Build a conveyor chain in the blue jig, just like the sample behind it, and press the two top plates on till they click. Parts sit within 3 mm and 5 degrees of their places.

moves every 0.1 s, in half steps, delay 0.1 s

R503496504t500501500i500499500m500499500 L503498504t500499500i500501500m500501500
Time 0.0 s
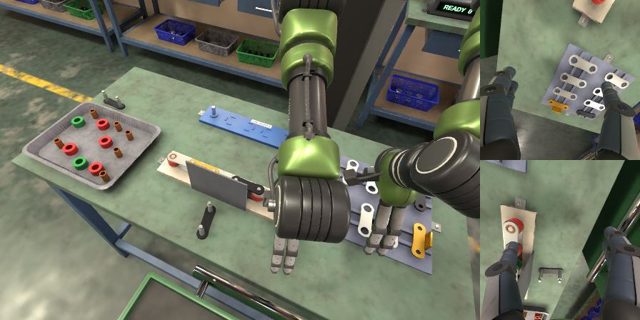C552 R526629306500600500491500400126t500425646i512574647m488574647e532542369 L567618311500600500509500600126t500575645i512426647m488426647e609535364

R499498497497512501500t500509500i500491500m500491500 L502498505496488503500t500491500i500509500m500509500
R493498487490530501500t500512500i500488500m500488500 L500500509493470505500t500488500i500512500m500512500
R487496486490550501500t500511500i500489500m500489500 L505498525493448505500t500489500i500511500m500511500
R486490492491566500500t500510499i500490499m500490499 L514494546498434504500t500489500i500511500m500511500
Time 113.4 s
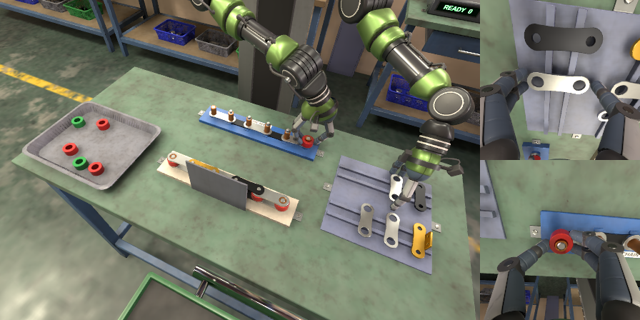C552 R556644383499600500403499526027t500478645i512523647m488522646e483568450 L610649345501600502459502409098t500558645i512443647m488443646e584569437

R499492502t500498500i500502500m500502500
R496480503t500497500i500503500m500504500
R492464502t500496500i500504500m500505500
R467448507500504500500t500494500i500505500m500506500
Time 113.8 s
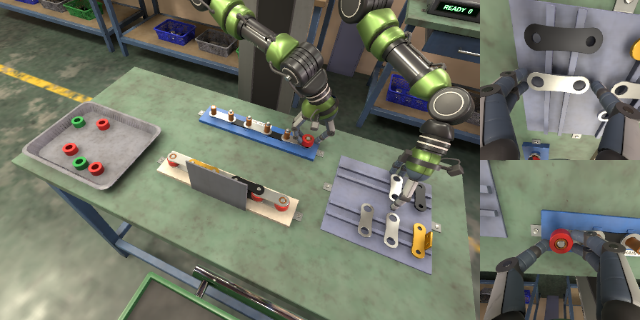C552 R556642383499600500403499526033t500475645i512525647m488525646e483568450 L610649345501600502459502409098t500558645i512443647m488443646e584569437

R438440510500508500500m500504500
R404452514500514500500
R384470517500516500500
R373488520500516500500t500499500
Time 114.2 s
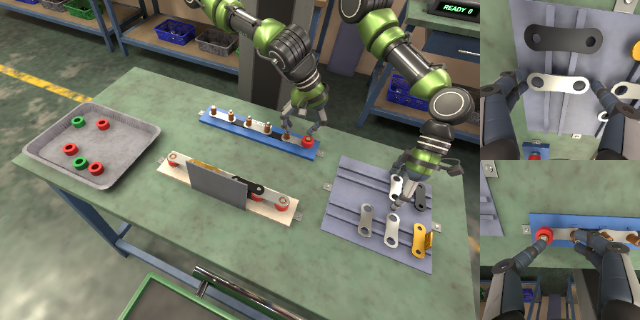C552 R545633384500600500405500531042t500470645i512529647m488529646e477569456 L610649345501600502459502409098t500558645i512443647m488443646e584569437

R370498521500516500500
R369504520499516502500
R370506518499516502500
R370506518499516502500
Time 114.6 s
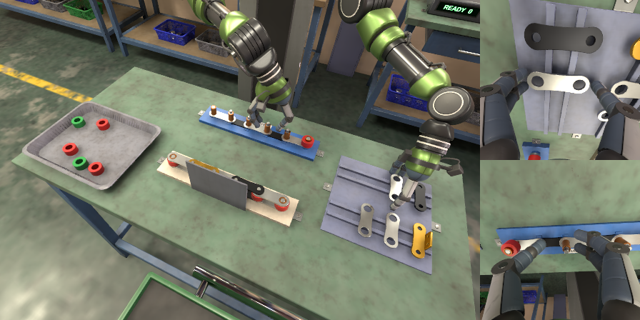C552 R523633387500600500408500540043t500469645i512530647m488530646e469569470 L610649345501600502459502409098t500558645i512443647m488443646e584569436

R371506519499516502500
R370508521499516502500
R370508521499516502500
R370508521499516502500
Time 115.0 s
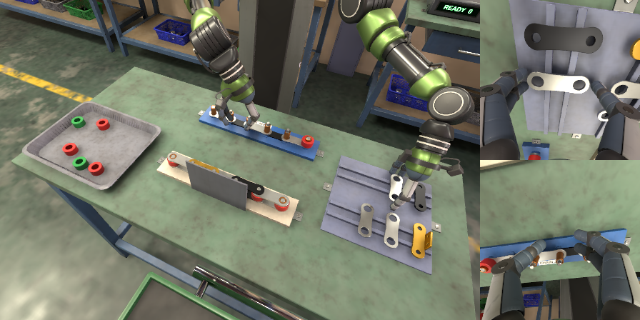C552 R500634390500600500412500548043t500469645i512530647m488530646e469567481 L610649345501600502459502409098t500558645i512443647m488443646e584569436

R370506518499516502500
R370506518499516502500
R370506518501516503500
R370508518502516501500
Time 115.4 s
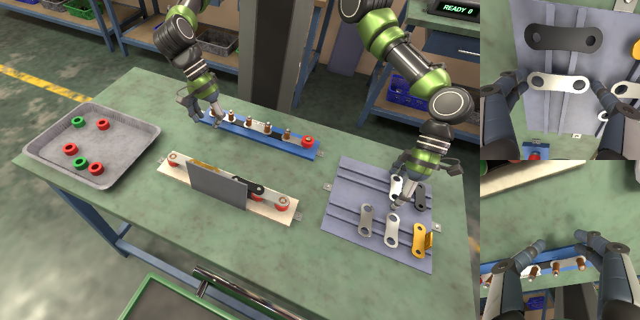C552 R478635393501600499418501557043t500469645i512530647m488530646e476566487 L610649345501600502459502409098t500558645i512443647m488443646e584569436

R370508518501516503500
R370506518499516502500
R370506518501516503500
R367506519502516501500
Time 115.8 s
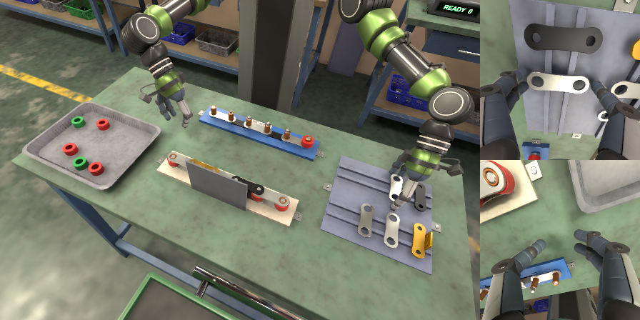C552 R456636395501600499423501564043t500469645i512530647m488530646e484567482 L610649345501600502459502409098t500558645i512443647m488443646e584569436

R367506519502518501500
R367508519501518503500
R369508520501516503500
R367506519501516503500
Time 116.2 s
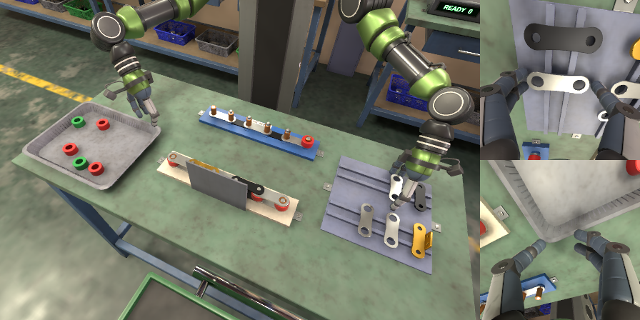C552 R433638398501600499431501572043t500469645i512530647m488530646e483568472 L610649345501600502459502409098t500558645i512443647m488443646e584569436

R367506519502516501500
R370506518502516501500
R374506518500516500500
R391504516499514502500
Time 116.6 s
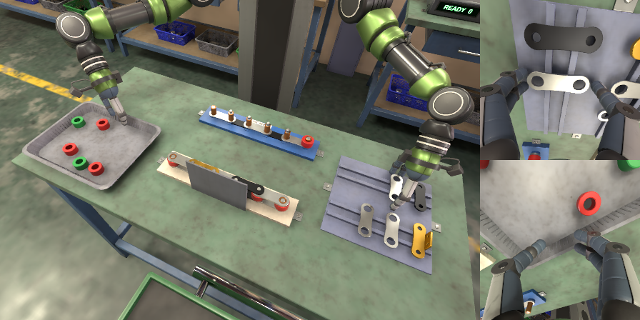C552 R411639401501600500438501578043t500469645i512530647m488530646e473570462 L610649345501600502459502409098t500558645i512443647m488443646e584569436

R413502514499510502500
R447500510501506503500
hold
hold
